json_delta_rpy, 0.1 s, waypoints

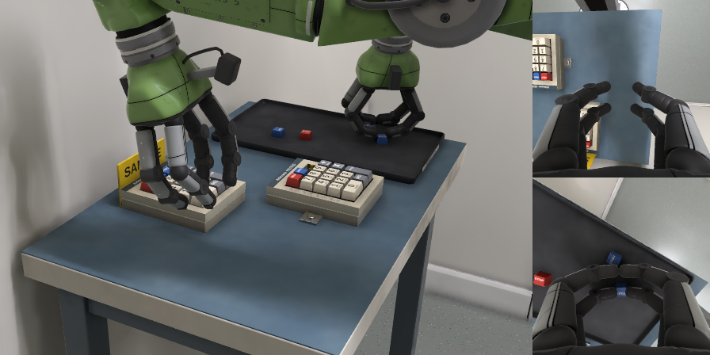R 416 -196 13, 8 -13 -99, -86 -50 0, 0, tips 18 -10 128, 18 5 127, -18 13 131, -18 -14 130. L 478 250 102, -31 -10 -95, -2 99 -11, 30, tips 18 23 146, 18 -23 147, -18 -23 147, -18 23 147. Base. Camera 126 841 452, 38 -81 -44, -90 -44 2

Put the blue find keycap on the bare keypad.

{"right": {"position": {"x": -2.2, "y": 4.5, "z": 15.0}, "rotation": {"roll": 0.0, "pitch": -0.1, "yaw": -0.3}, "thumb": {"thumb_x": 0.0, "thumb_y": 0.2, "thumb_z": -0.1}, "index": {"index_x": 0.0, "index_y": -0.5, "index_z": -0.3}, "middle": {"middle_x": 0.0, "middle_y": -7.6, "middle_z": -4.1}, "ring": {"ring_x": 0.0, "ring_y": 8.2, "ring_z": -4.0}}, "left": {"position": {"x": 0.6, "y": 0.4, "z": -0.4}, "thumb": {"thumb_x": 0.0, "thumb_y": 0.1, "thumb_z": 0.0}, "index": {"index_x": 0.0, "index_y": 0.1, "index_z": 0.1}, "middle": {"middle_x": 0.0, "middle_y": -0.4, "middle_z": 0.1}, "ring": {"ring_x": 0.0, "ring_y": 0.4, "ring_z": 0.1}}, "base": {"forward": -0.1, "left": -0.1, "turn_left": 0.0}}
